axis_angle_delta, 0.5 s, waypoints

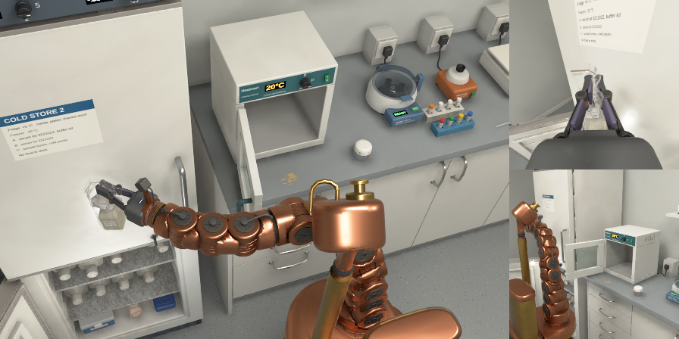R 310 649 770, 73 69 3, 69 -73 0, 4. Camera -581 608 1875, 59 -23 -78, -32 -95 3

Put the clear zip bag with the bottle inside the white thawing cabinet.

position: -0.8 -3.1 5.1; rotation: -0.01 0.01 1.00 7.2; gripper: 0.7
